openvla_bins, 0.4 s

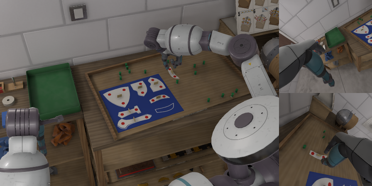R 177 -149 1725, -1 69 72, 98 -15 15, 10, tips 22 37 153, 23 79 155, 9 55 92. L -361 153 1107, -1 69 72, 45 65 -61, 119, tips 21 14 152, 30 -130 154, 6 -130 154. Base. Camera 1221, 1 -69 -72

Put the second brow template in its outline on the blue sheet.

136 129 144 128 128 128 22 128 128 128 128 128 128 128 128 128 128 128 128 128 128 128 255 128 128 128 128 128 128 128 128 128 128 128 128
